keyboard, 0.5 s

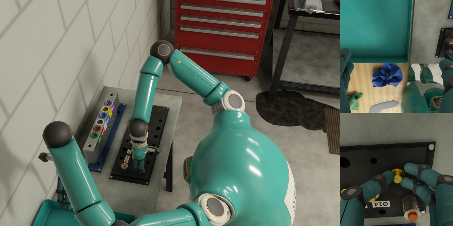R -124 1280 861, 0 100 -3, -19 -3 -98, 10, tips 0 -11 145, 12 19 146, -12 13 145. L -291 970 589, 0 100 0, 24 0 97, 126, tips 0 75 145, 12 -74 147, -12 -74 147. Base. Camera 1305, 0 74 67, 100 1 0

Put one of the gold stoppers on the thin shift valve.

R> a13 r47 w24 x10
